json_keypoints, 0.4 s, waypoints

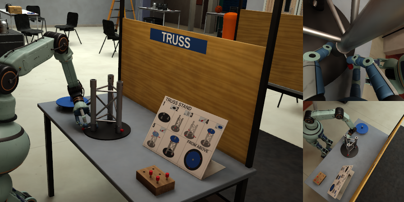R 409 6 759, -26 -77 -58, -97 19 18, 39, tips 0 -62 149, -7 -7 137, 8 6 138. Base. Camera -548 -1309 1484, 70 63 -33, 68 -73 6
{"arm": {"points": [439.7, 98.4, 828.3, 437.1, 0.1, 753.5, 380.2, 11.2, 764.1], "thumb": [0.0, -61.9, 148.6], "index": [-7.3, -7.4, 137.1], "middle": [8.1, 6.1, 138.3]}, "base": [0.0, 0.0, 0.000]}

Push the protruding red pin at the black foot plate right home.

{"arm": {"points": [451.2, 95.9, 825.7, 453.1, -2.0, 749.1, 390.1, 8.5, 761.8], "thumb": [0.0, -32.3, 147.0], "index": [-27.2, -21.9, 113.4], "middle": [23.1, -8.1, 116.4]}, "base": [0.1, 0.1, 0.000]}
